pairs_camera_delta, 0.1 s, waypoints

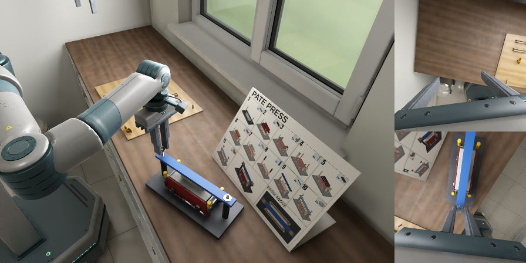R -112 50 889, 0 73 68, -64 52 -57, 23. L -558 -623 1415, 0 74 68, 76 44 -48, 128. Base. Camera 795, 0 -73 -68

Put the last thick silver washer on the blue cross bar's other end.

R: position x=-1 y=-1 z=+1 rotation rx=-0.5 ry=+0.0 rz=-0.5 grip=-23 | L: position x=-1 y=+0 z=+1 rotation rx=+0.0 ry=+0.1 rz=-0.1 | base forward=+0 left=+0 turn_left=+0.0
